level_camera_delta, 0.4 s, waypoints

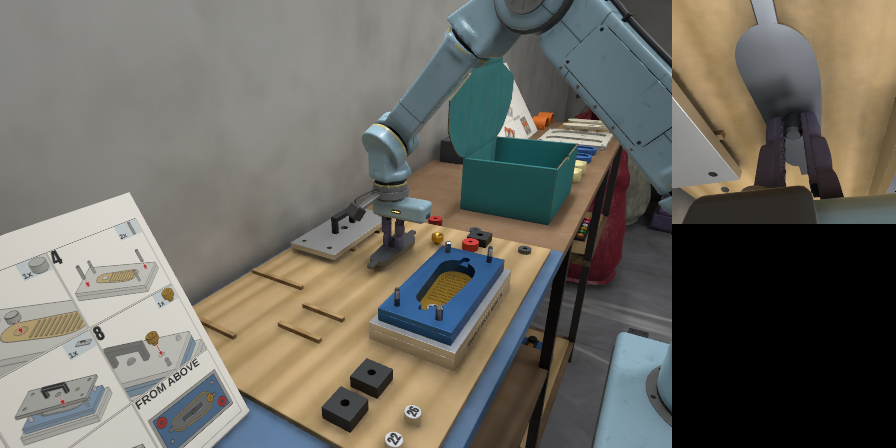R 87 386 798, 0 100 -1, 81 0 -58, 14. Camera 432, -2 40 92, 100 5 0

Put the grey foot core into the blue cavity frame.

R523433427500500500493
